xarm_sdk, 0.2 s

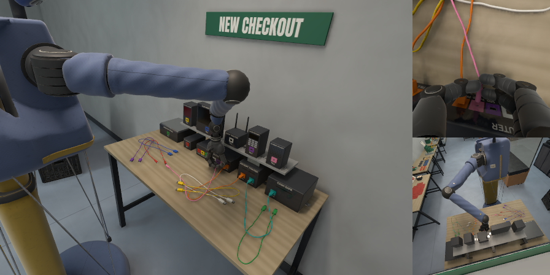R 750 -390 37, 1 -12 -99, -3 99 -12, 0, tips 0 -12 159, 15 5 160, -15 11 161. Base. Camera -145 -1050 787, 68 58 -45, 67 -74 6
arm.set_servo_cartesian([749.7, -389.9, 36.7, -172.9, 0.3, -178.0])
arm.set_gripper_position(0)
arm.move_thumb(0.0, -12.3, 159.2)
arm.move_index(15.2, 4.7, 160.3)
arm.move_middle(-15.2, 10.7, 160.5)
base.move(0.0, 0.0, 0.0)

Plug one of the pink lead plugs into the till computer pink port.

arm.set_servo_cartesian([754.6, -390.2, 38.0, -172.9, 0.3, -178.0])
arm.set_gripper_position(3)
arm.move_thumb(0.0, -6.3, 155.2)
arm.move_index(15.2, 0.7, 157.3)
arm.move_middle(-15.2, 4.7, 157.5)
base.move(0.0, 0.1, 0.0)
